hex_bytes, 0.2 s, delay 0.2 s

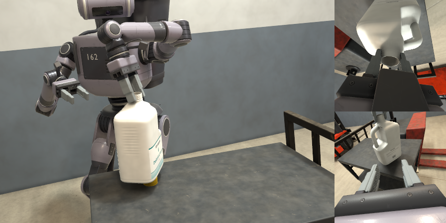R -353 280 1225, 66 29 -69, -73 1 -68, 52. L -115 238 1010, 31 94 -16, 46 0 89, 41. Camera 536, -2 28 96, 100 7 0

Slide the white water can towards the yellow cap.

7838069307EF7E77FB7249B57A17567A681A6DCAE4
